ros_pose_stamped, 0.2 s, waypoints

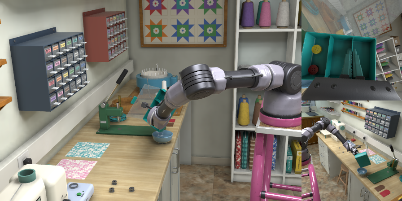R 107 -678 211, -96 -27 -5, -18 48 86, 1. Camera 1855 -51 801, -89 -35 -29, -36 93 -3
pose: {position: {x: 0.1073, y: -0.6778, z: 0.2106}, orientation: {x: 0.441, y: -0.575, z: -0.256, w: 0.640}}
gripper: {position: 0.0014}

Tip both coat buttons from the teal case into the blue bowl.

pose: {position: {x: 0.0966, y: -0.6763, z: 0.2113}, orientation: {x: 0.444, y: -0.536, z: -0.280, w: 0.662}}
gripper: {position: 0.0000}
